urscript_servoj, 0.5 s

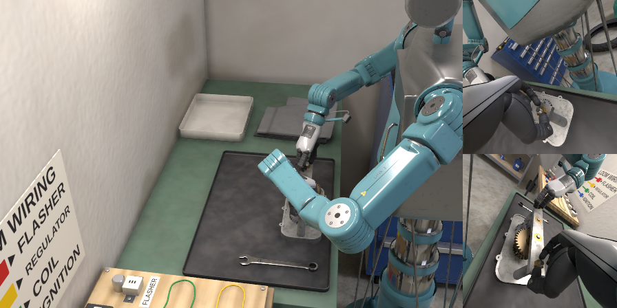R joints 29 45 -55 123 49 -60 -5, 341 -104 106, 0 -1 -100, 42 91 -1, 10, tips 18 29 106, 18 65 108, 6 43 71. L joints 49 38 -68 101 90 -75 -71, 339 105 106, 0 0 -100, 54 84 0, 11, tips 18 -28 107, 18 -64 107, 7 -44 64. Torso joints 393. Base. Camera 291 1300 1089, 17 -82 -56, -98 -18 -3
servoj([0.5067, 0.7804, -0.9573, 2.1391, 0.8477, -1.0530, -0.0842]) # right
rq_move(228) # right
set_thumb([0.018, 0.029, 0.106]) # right
set_index([0.018, 0.065, 0.108]) # right
set_middle([0.006, 0.043, 0.071]) # right
servoj([0.8634, 0.6560, -1.1786, 1.7628, 1.5668, -1.3116, -1.2354]) # left
rq_move(226) # left
set_thumb([0.018, -0.028, 0.107]) # left
set_index([0.018, -0.064, 0.107]) # left
set_middle([0.007, -0.044, 0.064]) # left
set_torso([0.393])
set_base([0.000, 0.000, 0.0000])

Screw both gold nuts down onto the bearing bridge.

servoj([0.8693, 0.5781, -1.1474, 1.6790, 1.5819, -1.4575, -1.3939]) # right
rq_move(229) # right
set_middle([0.006, 0.043, 0.074]) # right
servoj([0.6612, 0.8229, -1.0923, 2.0676, 1.0861, -0.9822, -0.3403]) # left
rq_move(228) # left
set_thumb([0.018, -0.029, 0.107]) # left
set_index([0.017, -0.065, 0.108]) # left
set_middle([0.007, -0.044, 0.074]) # left
set_base([0.000, 0.000, -0.0001])
